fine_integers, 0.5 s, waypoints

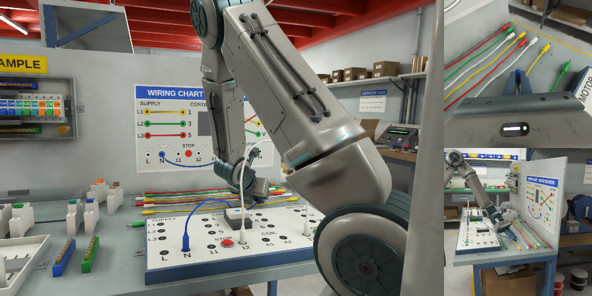R 544 -177 21, 43 -69 -58, -84 -54 1, 10. Base. Camera -118 289 292, 88 -45 -14, -45 -89 2
54435,-17722,2083,21596,-11706,10999,1028,0,0,0

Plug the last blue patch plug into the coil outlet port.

52290,-18268,5354,23017,-13573,8092,0,29,0,4
